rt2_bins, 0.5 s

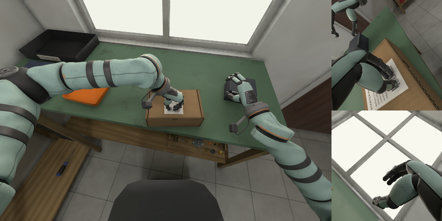R 504 -237 922, 80 18 -57, 56 12 82, 39, tips 12 13 105, 17 65 105, 3 65 105. L 450 -27 855, 3 9 -100, -8 99 9, 11, tips 13 -27 104, 17 -49 104, 3 -52 105. Base. Head 0 45. Camera 188 -1 1263, 52 0 -85, 0 -100 0

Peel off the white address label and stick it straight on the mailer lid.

0 128 129 128 128 128 128 129 128 128 128 128 128 128 128 128 128 128 128 130 128 128 128 191 128 130 128 129 122 128 129 125 128 128 128 128 128 128
